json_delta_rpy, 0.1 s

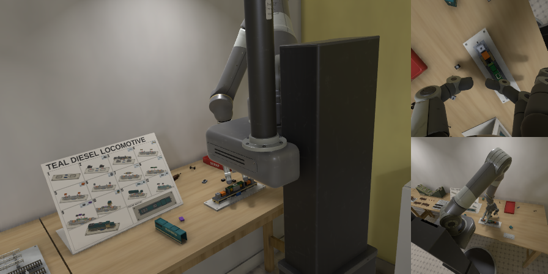R 439 -125 96, -2 -11 -99, -86 51 -4, 23, tips 0 -24 158, 30 124 158, 0 22 160, -30 125 157. Base. Camera -531 580 596, 82 -50 -29, -54 -84 -9

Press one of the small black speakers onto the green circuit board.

{"arm": {"position": {"x": 10.6, "y": -6.5, "z": -4.1}, "rotation": {"roll": 1.0, "pitch": -0.5, "yaw": -7.8}, "thumb": {"thumb_x": 0.0, "thumb_y": 0.9, "thumb_z": -0.5}}}
